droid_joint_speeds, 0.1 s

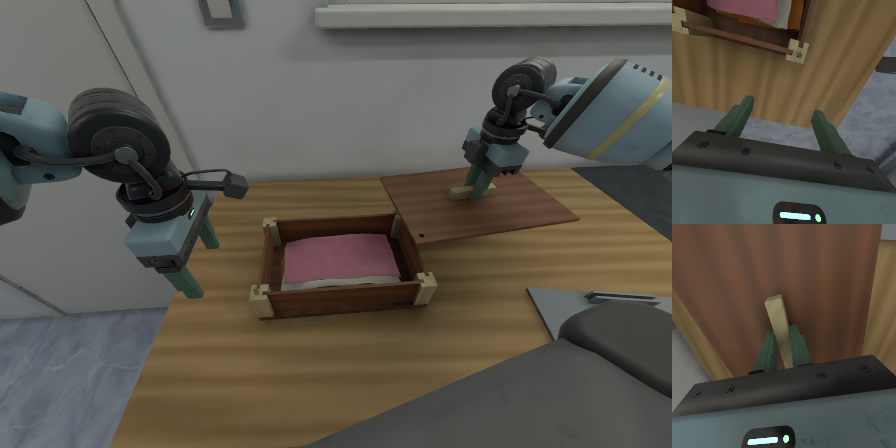R joints 121 67 -88 92 -87 98 -57, 503 -444 157, -1 0 -100, -99 13 1, 18. L joints 144 26 -113 106 -68 76 148, 462 102 171, 0 1 -100, -97 23 0, 81. Torso joints 415. Base. Head -18 45. Camera 187 -25 485, 67 -22 -71, -31 -95 0

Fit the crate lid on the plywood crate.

[-0.03, -0.17, 0.07, 0.33, 0.06, 0.04, 0.56, 1.00, 0.00, 0.00, 0.00, 0.00, 0.00, 0.00, -0.01, 0.26, 0.000, 0.000, 0.000, 0.00, 0.00, 0.00]
